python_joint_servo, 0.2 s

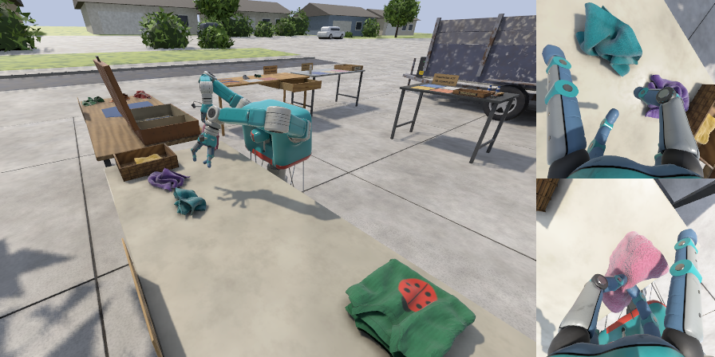R joints 127 87 -90 133 -59 86 70, 326 -256 181, 7 0 -100, -100 1 -7, 4, tips 0 -6 122, 85 0 118, 0 11 122, -83 0 119. L joints 113 57 -87 105 -95 75 74, 548 156 162, 49 0 -87, 87 0 49, 34, tips 0 24 123, 92 0 112, 0 -23 123, -92 0 112. Torso joints 298. Base. Camera 892 1174 640, -50 -72 -49, -82 58 -1
right.servo_j([2.211, 1.513, -1.573, 2.326, -1.034, 1.493, 1.225])
right.gripper.move(0.004)
right.move_thumb(0.000, -0.006, 0.122)
right.move_index(0.085, 0.000, 0.118)
right.move_middle(0.000, 0.011, 0.122)
right.move_ring(-0.083, 0.000, 0.119)
left.servo_j([1.974, 0.998, -1.516, 1.830, -1.664, 1.306, 1.288])
left.gripper.move(0.034)
left.move_thumb(0.000, 0.024, 0.123)
left.move_index(0.092, 0.000, 0.112)
left.move_middle(0.000, -0.023, 0.123)
left.move_ring(-0.092, 0.000, 0.112)
torso.move(0.298)
base.move(0.000, 0.000, 0.000)

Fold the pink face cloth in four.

right.servo_j([2.173, 1.504, -1.589, 2.333, -1.056, 1.471, 1.223])
right.gripper.move(0.000)
right.move_thumb(0.000, 0.008, 0.112)
right.move_middle(0.000, -0.010, 0.108)
right.move_ring(-0.085, 0.000, 0.117)
left.move_index(0.096, 0.000, 0.108)
left.move_ring(-0.096, 0.000, 0.108)
